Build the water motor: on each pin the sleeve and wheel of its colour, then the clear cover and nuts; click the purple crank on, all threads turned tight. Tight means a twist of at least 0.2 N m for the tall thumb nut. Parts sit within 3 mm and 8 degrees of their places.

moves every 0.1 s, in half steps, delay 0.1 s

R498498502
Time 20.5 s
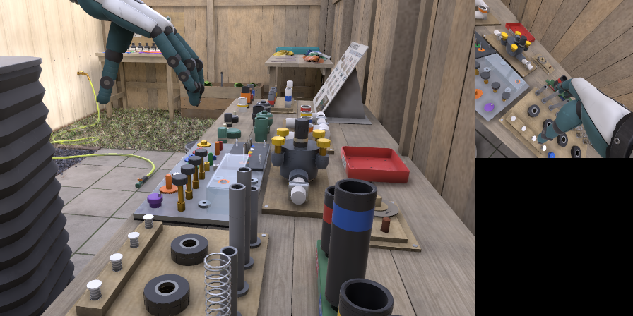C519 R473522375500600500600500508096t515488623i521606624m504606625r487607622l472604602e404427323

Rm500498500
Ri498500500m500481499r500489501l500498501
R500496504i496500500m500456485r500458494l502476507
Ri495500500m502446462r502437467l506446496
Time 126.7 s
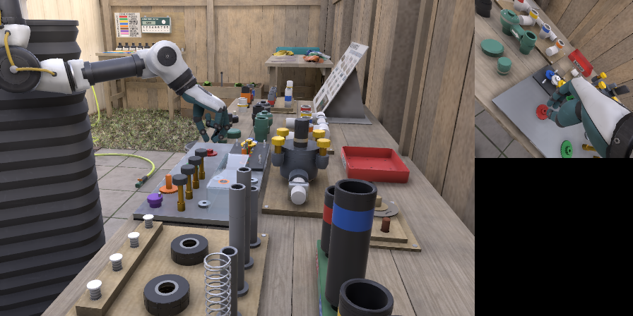C519 R488566480500600500600500508004t515537624i523555625m506557624r490541561l478540555e384524458

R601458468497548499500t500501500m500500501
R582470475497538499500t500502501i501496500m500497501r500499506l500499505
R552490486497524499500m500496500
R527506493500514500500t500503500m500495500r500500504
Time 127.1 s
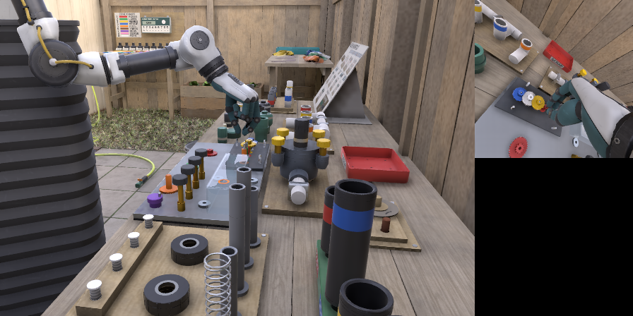C519 R506560474500600500598500478000t516539624i524552625m506555625r490540564l478539558e403521462

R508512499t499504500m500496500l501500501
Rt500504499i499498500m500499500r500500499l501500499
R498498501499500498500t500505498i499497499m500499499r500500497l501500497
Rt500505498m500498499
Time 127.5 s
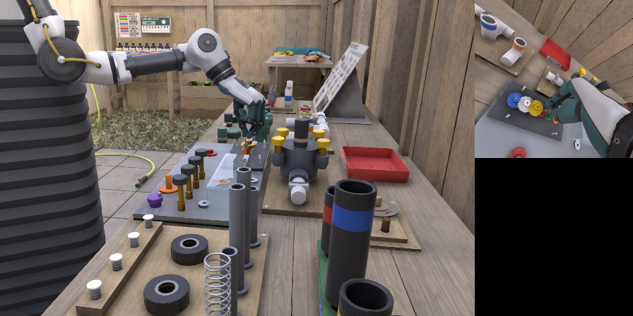C519 R509562473499600500597501474000t515541624i524551626m506552625r490540565l479539559e406520464

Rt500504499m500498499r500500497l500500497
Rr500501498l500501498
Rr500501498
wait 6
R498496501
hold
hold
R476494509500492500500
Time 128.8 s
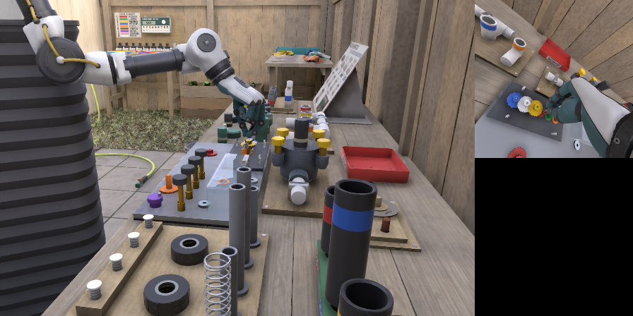C519 R509562473500600500597500474000t515542624i524550625m506551625r490541561l479540555e406520464

R448494516500484500500t500501499i499500500m500501500
R420500526500474500500t500494500i501507500m500507500r500500502l500500502
R407508531500468500500t500488501i501513501m500512501r500499504l501498503
R409520530500468500500t500488500i500513500m500512500r500499504
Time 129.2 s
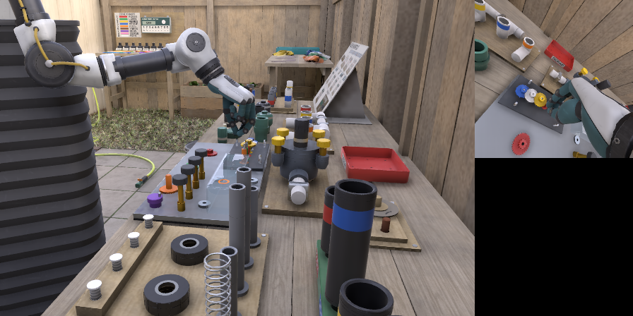C519 R501561475500600500599500483000t515541624i524552625m507554625r490541562l478540556e398522462

R422530526500472500500t500492500m500507500r500500502l500499502
R449536518500482500500r500500501
R472536510500490500500
R489524504
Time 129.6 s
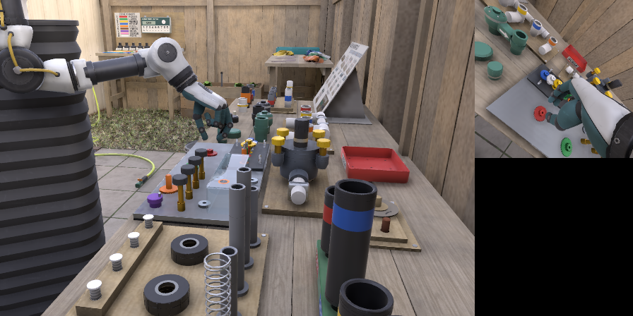C519 R485567480501600499600499502021t515529624i524565625m507565625r490540565l479539559e383524461

R497510503501498502500
R501498502
hold
hold
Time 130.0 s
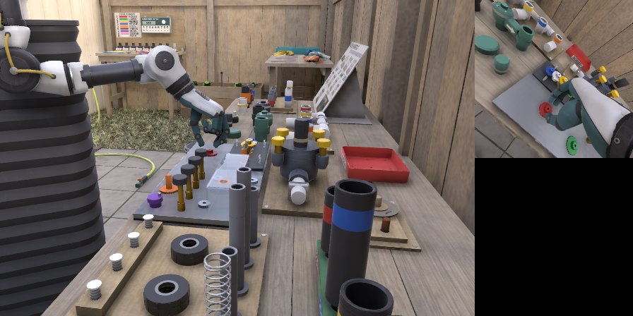C519 R484570481500600500600500504022t515528624i524565625m507565625r490540566l478539559e382524461

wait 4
R501498502
hold
hold
hold
R501504502
R501512504
R501516504
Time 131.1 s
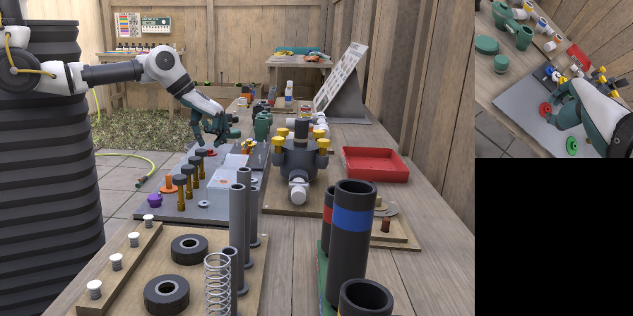C519 R484571481500600500600500504022t515528624i524565625m507565625r490540566l478539559e382524461

R501512502
R501510502
R498508501
R499506503
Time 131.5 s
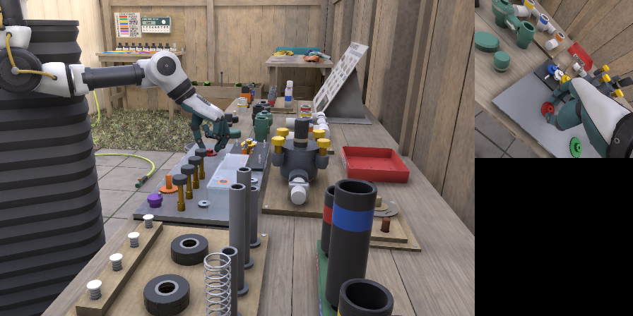C519 R485574481500600500600500504022t515528624i524565625m507565625r490540566l478539559e383524461

hold
hold
hold
Rt500505500i500496500m500496500
hold
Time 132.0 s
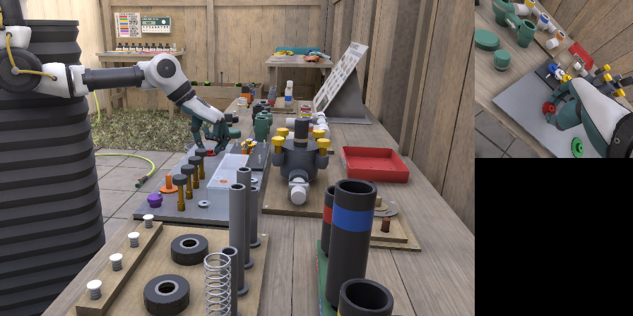C519 R485575481500600500600500504021t515529624i524565625m507565625r490540566l478539559e383524462

Rt500505500i500495500m500499500
Rt500499500i500495500m500501500
Rt500502499i500499499m500499500
Rt501506499i499498499m500498500r500501498l501501499
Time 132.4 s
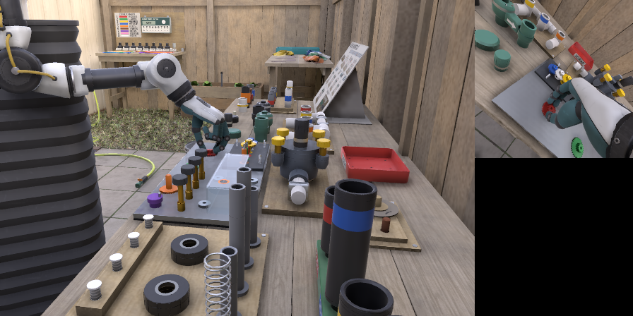C519 R485575481500600500600500504016t515530625i524561626m507563625r490540566l478539559e383524462

Rr500500497l501501498
Rr500500497l501500497
Rt500506498r500500497l500500498
Rl500500498
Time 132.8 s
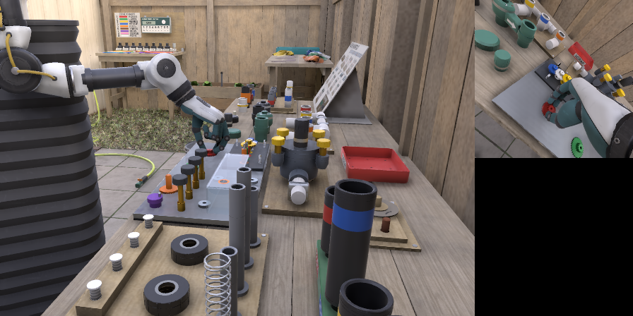C519 R484575481500600500600500504016t515531625i523562625m507563625r490540563l479539557e382524462

Rr500501498l500501498
hold
R500498500
R500494500
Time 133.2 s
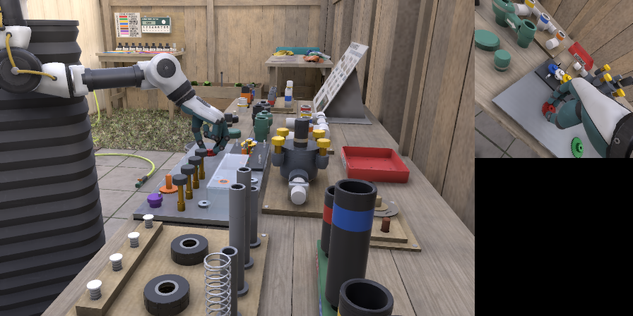C519 R484575481500600500600500504016t515531624i523562625m507563625r490541560l479540554e382524462

R503480501
R510462499500504500500
R533450492499512498500
R558446484500520500500
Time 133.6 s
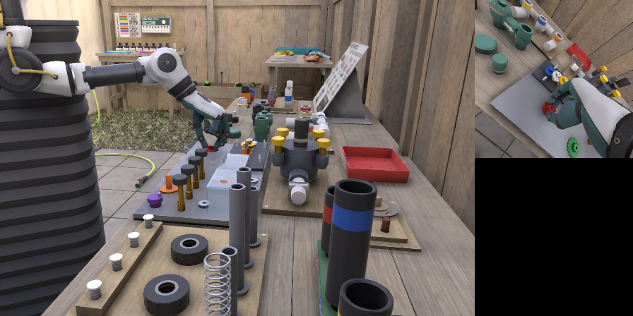C519 R486570480500600500600500502014t514532624i524563626m507561625r490541560l479540554e383524461

R579448476500528500500
R587454471500532500500
R580464474500530500500
R565474479499524498500
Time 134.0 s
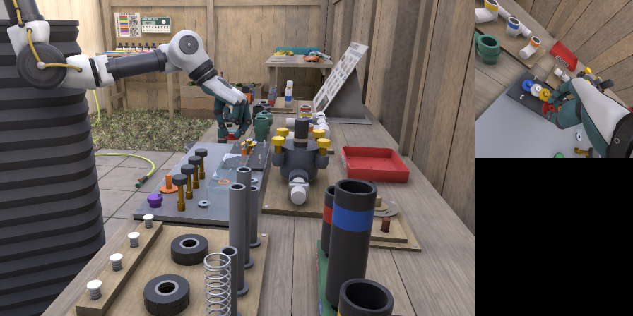C519 R501562475500600500599500484014t514532624i524563626m507561625r490541560l479540554e397523461

R538494487499516498500
R519510493
R504512499500502500500
hold
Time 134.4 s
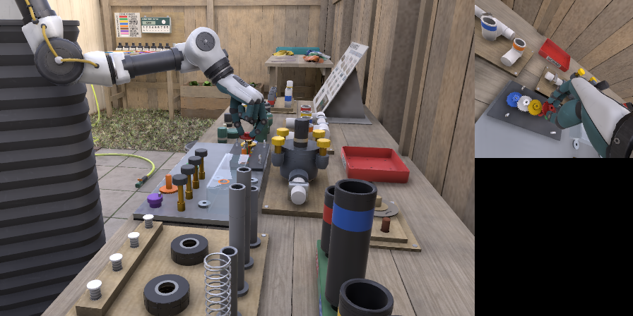C519 R508561473500600500597500474014t514532624i524563626m507561625r490541560l479540554e405520463

hold
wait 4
R499500503
R497504503
R497506503
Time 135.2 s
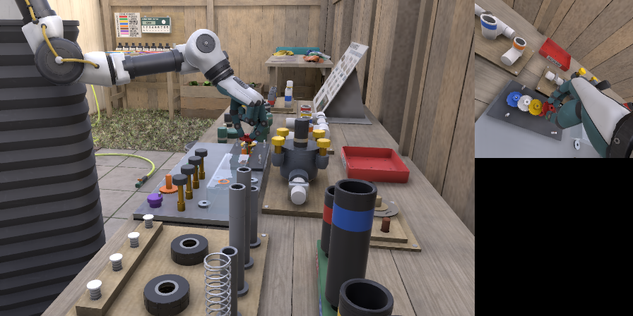C519 R508562473500600500597500474014t514532624i524563626m507561625r490541560l479540554e406520463

R498504501
R498504501
R498506501
R498510501
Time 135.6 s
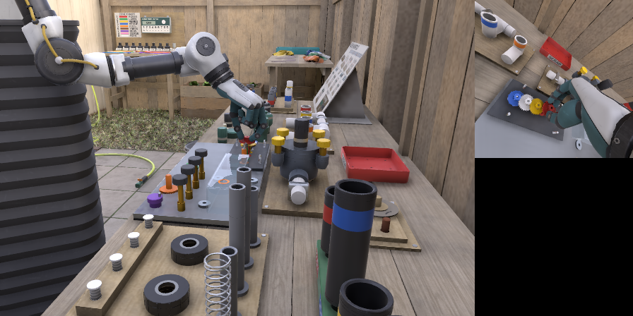C519 R508564473500600500597500474014t514532624i524563626m507561625r490541560l479540554e405520463

R499512503
R499510503
R499504503
hold
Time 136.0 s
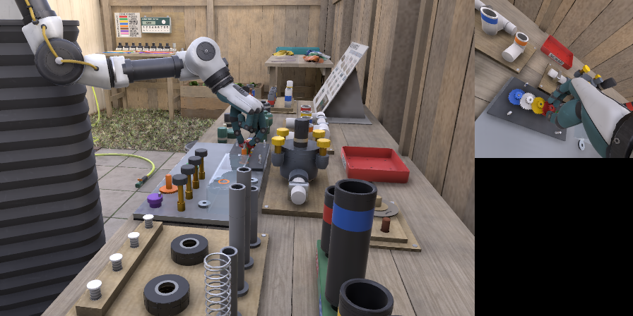C519 R508566473500600500597500475014t514532624i524563626m507561625r490541560l479540554e405520464

R498498501
hold
hold
hold
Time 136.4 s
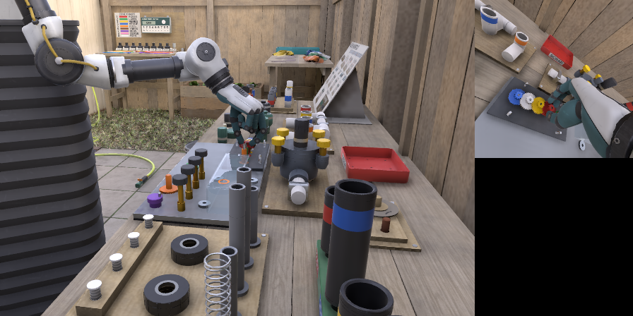C519 R508567473500600500597500474014t514532624i524563626m507561625r490541560l479540554e405520464

hold
hold
R496496501
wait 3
Rt501503500
Rt501500500i500499499m500502500r500500502l500500502
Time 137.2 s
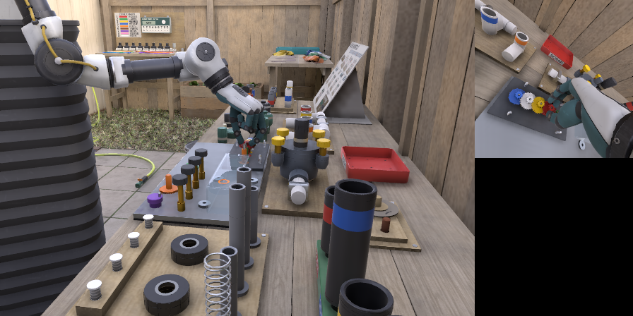C519 R508567473500600500597500474014t514533624i524563626m507561625r490541560l479540554e405520464

Rt500497500i500501499m500504500r500499505l500499504
Rt500495500i500502499l500499504
Ri500502500
Rr500500502l500500502
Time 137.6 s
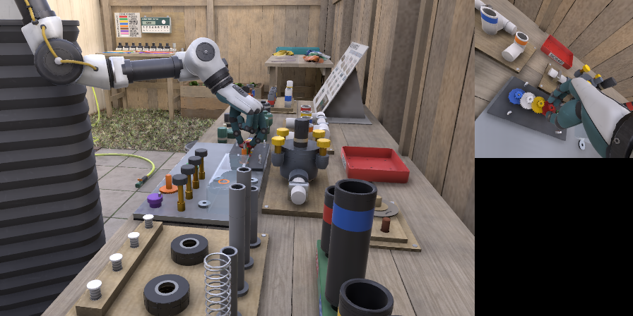C519 R508567473500600500597500474019t515530624i524564625m507564625r490540565l479539558e405520464

hold
hold
R498486501
R498470501
R487462494500502500500
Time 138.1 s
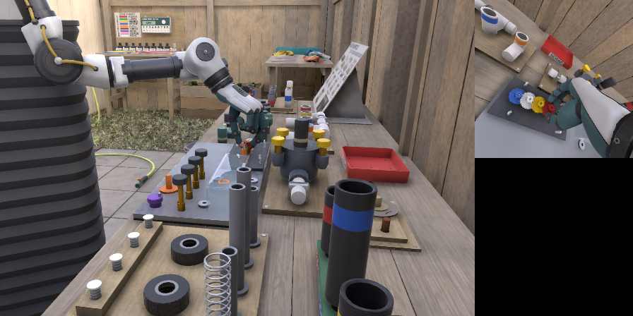C519 R508566473500600500597500474022t515528624i524566625m507565625r490540566l478539560e405520464

R469464485500504500500
R442472470500506500500
R417482457500506500500
R399494449500508500500
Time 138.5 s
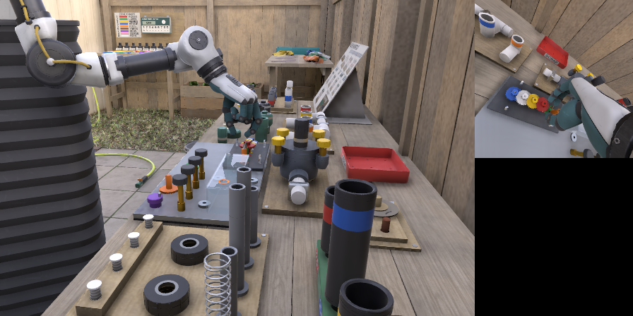C519 R503560470500600500596500472022t515528624i524566625m507565625r490540566l478539560e401521459

R391508445500508500500
R402522450498508501500
R417536457498508501500
R441542470
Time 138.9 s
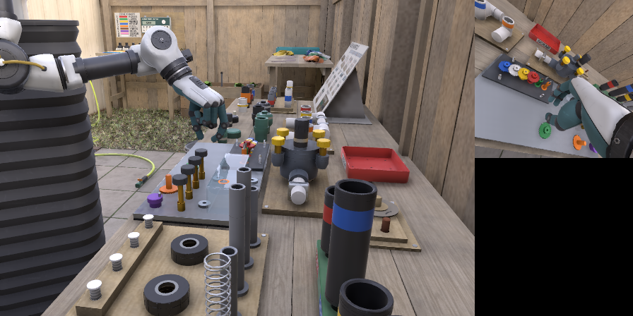C519 R483561460501600500595499467022t515528624i524566625m507565625r490540566l478539560e382521445

R467544484
R485534495
R496518499
hold
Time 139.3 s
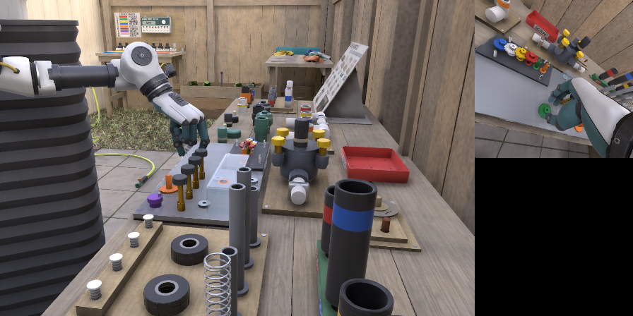C519 R474569455501600500594499465022t515528624i524566625m507565625r490540566l478539560e374519441

hold
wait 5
R501498504
hold
R501498504
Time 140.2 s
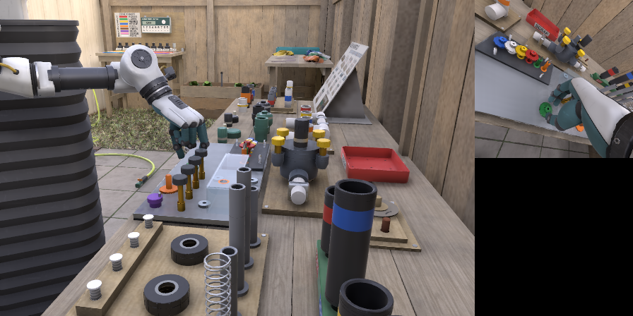C519 R474570455500600500594499465022t515528624i524566625m507565625r490540566l478539560e374519441

hold
hold
R503506501
R504512501
R502516499
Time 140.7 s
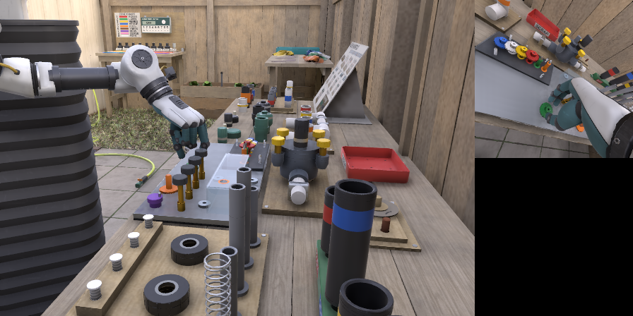C519 R475571455500600500594499465022t515528624i524566625m507565625r490540566l478539560e374520441

R501512502
R501512502
R501508502500502500500
R501504502
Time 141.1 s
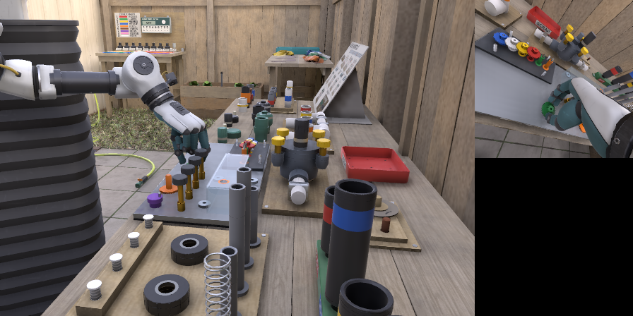C519 R475574455500600500594500465022t515528624i524566625m507565625r490540566l478539560e374520442

R501502502
hold
hold
Rt500505500i500495500m500496501
hold
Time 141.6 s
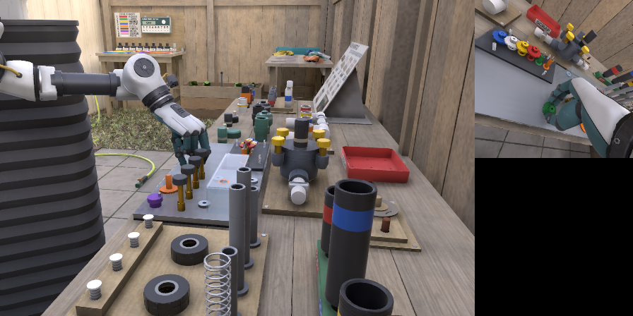C519 R475575455500600500593499464022t515528624i524566625m507565625r490540566l478539560e374520443

Rt500505500i500495500m500496500
Rt500499500i500495500m500495500
R498500501i500497500m500499500
Rt501506498i499498499m500498499r500500499l501500499
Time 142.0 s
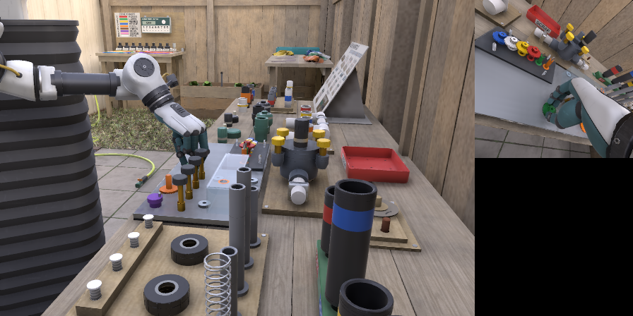C519 R475575455501600500593499464015t515530625i524560626m507560625r490540566l478539560e374520443

Rr500500497l501500497
hold
Rt501506499r500500497l500500497
Rr500500497
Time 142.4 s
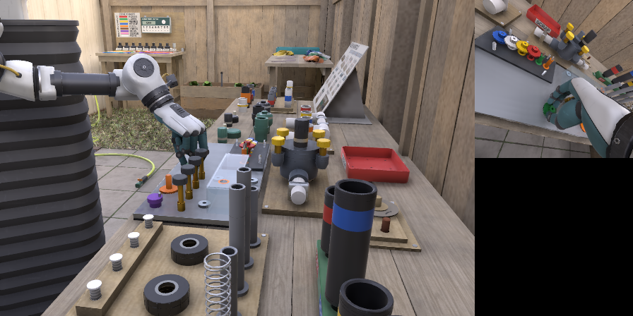C519 R475575455500600500593499464014t515531624i524561626m507559624r491540564l479539557e374520443

Rl500501498
hold
R501498502r499501499l500501499
R501496502
R501486504
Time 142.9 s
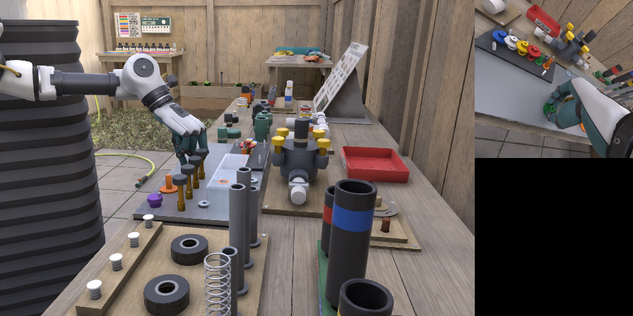C519 R475575455500600500593500464013t515532624i524561626m507559625r490540561l479541555e374520442

R504472505
R517460513
R537454525
R563452535
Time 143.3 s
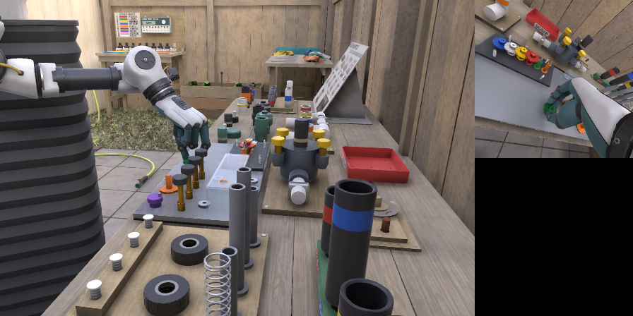C519 R477570456500600500593500464013t515532624i524561626m507559625r490541560l478541555e375520442

R588450539
R600454537
R597462535
R585472529
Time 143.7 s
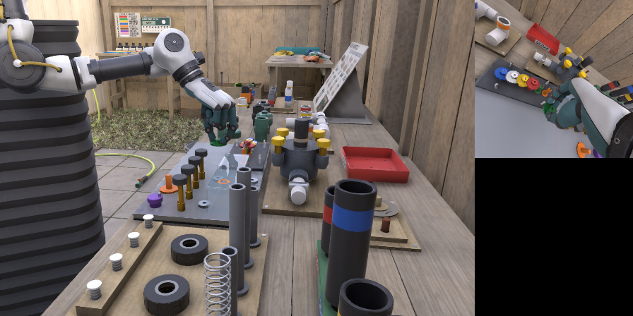C519 R494561463500600500593500464013t515532624i524561626m507559625r490541560l478541555e390522451

R570478524
R548492515
R527508510
R510516505
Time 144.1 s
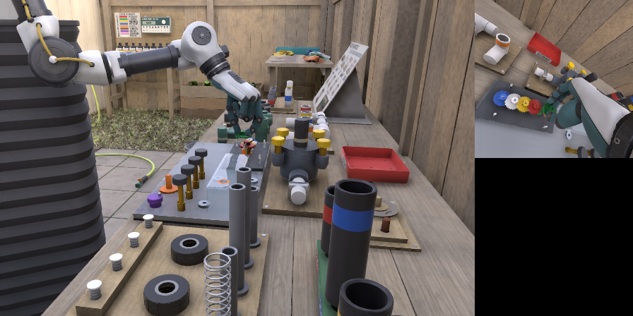C519 R506559467500600500593500464013t515532624i524561626m507559625r490541560l478541555e404520459

hold
hold
hold
hold
hold
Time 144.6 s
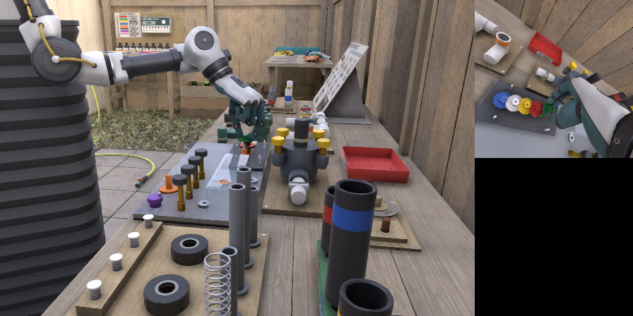C519 R507561467500600500593500464013t515532624i524561626m507559625r490541560l478541555e405520460

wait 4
R497496499
hold
hold
hold
R499502503
R499506504
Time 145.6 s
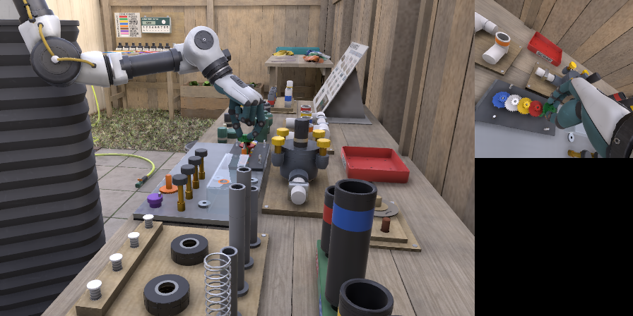C519 R507561467500600500593500464013t515532624i524561626m507559625r490541560l478541555e405520460

R499506504
R499504503
R498504501
R498506501
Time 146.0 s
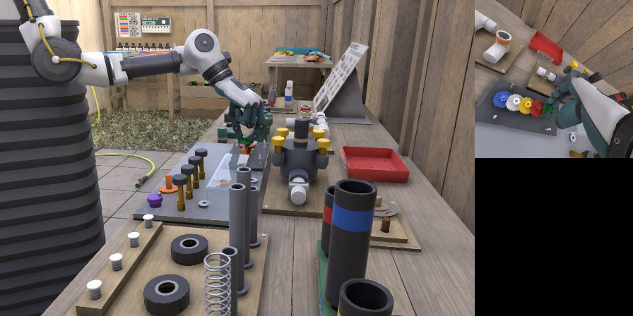C519 R507562467500600500593500464013t515532624i524561626m507559625r490541560l478541555e405520460

R498510501
R498514501
R498510501
R498506501
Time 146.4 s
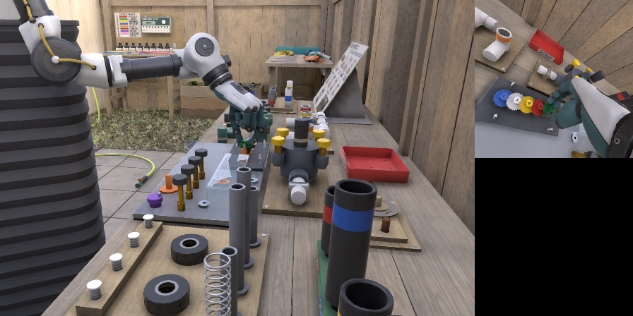C519 R507565467500600500593500464013t515532624i524561626m507559625r490541560l478541555e405520461

hold
hold
Rr500501499
Rt500503499i500498499m500501500r500501501l501499501
Rt500499500i500501500m500504501r500500502l501498503
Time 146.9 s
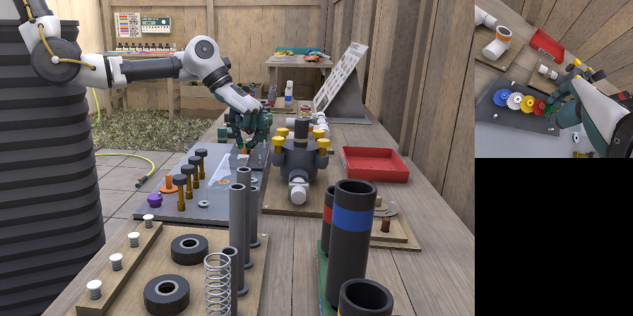C519 R507565467500600500593500464013t515532624i524561626m507559625r490541560l478541555e405520461

Rt500497500i500503500m500506501r500498504
Rt500496500i500504500l500499503
Rm500505501r500500502
Rt500497500i500501500r500500502
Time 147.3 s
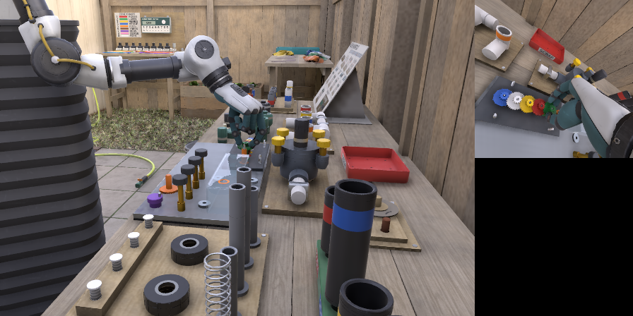C519 R507565467500600500593500464020t515529624i524565625m507564625r490539564l479539558e405520461

R498496501r500501502l500501501
R498492501
R498478501
R494464496500504500500t500501500
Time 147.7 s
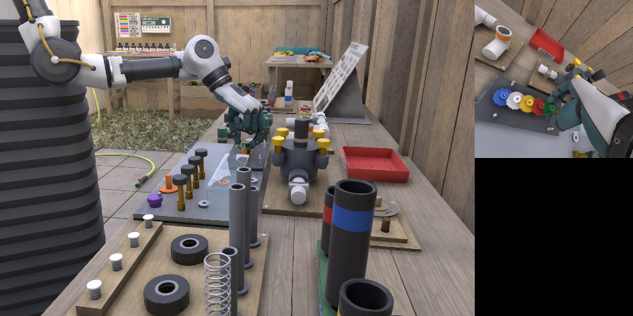C519 R507565467500600500593500464024t515527624i524565626m507567626r490540566l478539559e405520461

R479456478500516500500m500499500
R458462453500530500500
R436470427499546498500
R419476410499556498500
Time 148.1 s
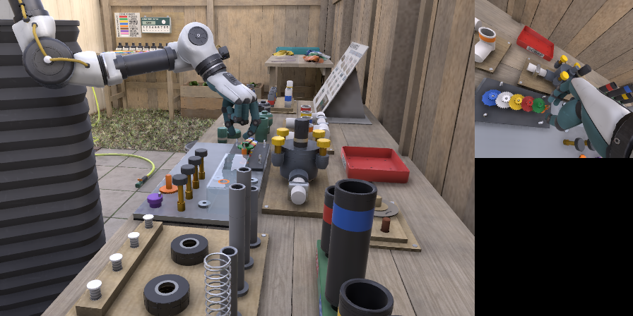C519 R502558461500600500588500452022t515528624i524565626m507566626r490540566l478539560e403520457

R409482401500564500500
R407486399500566500500
R406492402498568501500
R405500406498568501500
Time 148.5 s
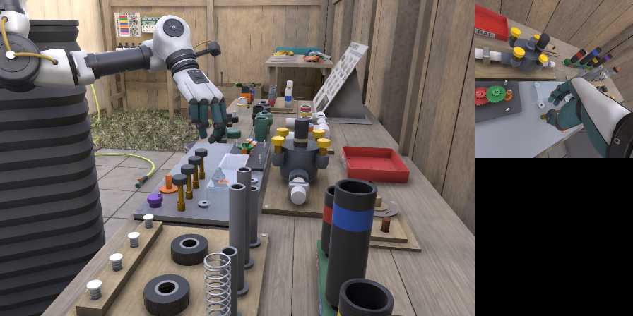C519 R485555441501600500560499420022t515528624i524565626m507566626r490540566l478539560e393519442

R414518418498562501500
R427534433498552501500
R451546458498534501500
R474544480498518501500
